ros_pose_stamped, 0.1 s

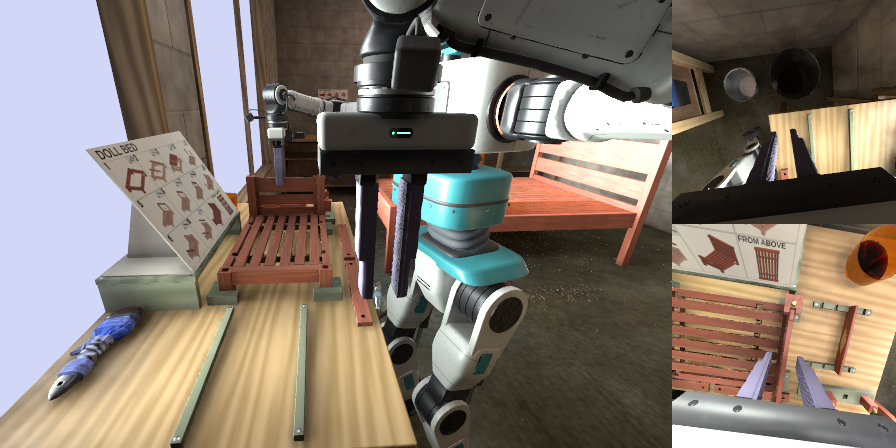R 386 -390 193, 0 0 -100, -27 -96 0, 44. L 419 379 253, 0 0 -100, 97 -25 0, 24. Base. Camera 561 625 425, -32 -88 -36, -94 34 1
right_pose: {position: {x: 0.3863, y: -0.3902, z: 0.1931}, orientation: {x: 0.991, y: -0.137, z: 0.000, w: 0.001}}
right_gripper: {position: 0.0439}
left_pose: {position: {x: 0.4191, y: 0.3795, z: 0.2534}, orientation: {x: 0.792, y: 0.610, z: -0.001, w: 0.000}}
left_gripper: {position: 0.0238}
base: {forward: 0.0000, left: 0.0000, turn_left: 0.000}

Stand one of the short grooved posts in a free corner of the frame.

right_pose: {position: {x: 0.3863, y: -0.3901, z: 0.1944}, orientation: {x: 0.991, y: -0.137, z: 0.001, w: 0.001}}
left_pose: {position: {x: 0.4191, y: 0.3795, z: 0.2536}, orientation: {x: 0.792, y: 0.610, z: -0.001, w: 0.000}}
base: {forward: 0.0000, left: 0.0001, turn_left: 0.000}
